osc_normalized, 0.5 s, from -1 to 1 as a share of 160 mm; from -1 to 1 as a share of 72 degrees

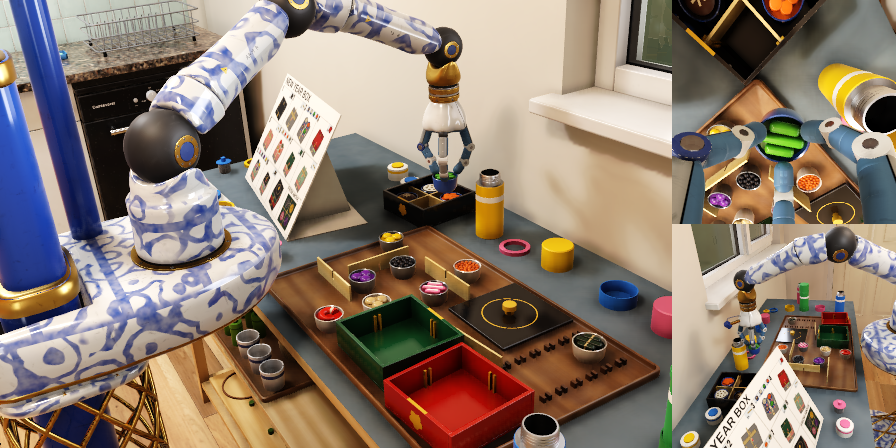R 644 100 157, 0 -1 -100, 34 -94 1, 36, tips 0 -26 146, 23 12 146, -24 13 146. Base. Camera -171 -1054 725, 39 81 -43, 88 -47 -8

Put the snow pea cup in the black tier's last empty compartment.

[0.000, 0.000, 0.000, 0.000, 0.000, 0.000, 0.70, 0.000, 0.000, 0.000, 0.000, 0.000, 0.000, 0.000, 0.000, 0.000, 0.055, 0.578, 0.001]
